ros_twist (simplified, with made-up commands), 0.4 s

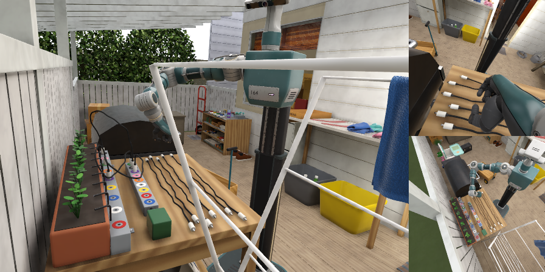R 328 -334 102, -6 -33 -94, -79 60 -16, 11, tips 17 29 106, 18 65 108, 6 44 75, -10 40 66, -22 39 59. Base. Camera 1053 484 421, -76 -61 -25, -64 77 6

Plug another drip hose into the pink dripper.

twist: {linear: {x: 0.016, y: -0.068, z: -0.103}, angular: {x: -0.08, y: 0.48, z: 0.42}}
gripper: {position: 0.011}
thumb: {thumb_x: 0.000, thumb_y: 0.000, thumb_z: 0.000}
index: {index_x: 0.000, index_y: 0.000, index_z: 0.000}
middle: {middle_x: 0.000, middle_y: 0.000, middle_z: 0.000}
ring: {ring_x: 0.000, ring_y: 0.000, ring_z: 0.000}
little: {little_x: 0.000, little_y: 0.000, little_z: 0.000}
cmd_vel: {linear: {x: 0.000, y: 0.000}, angular: {z: 0.000}}
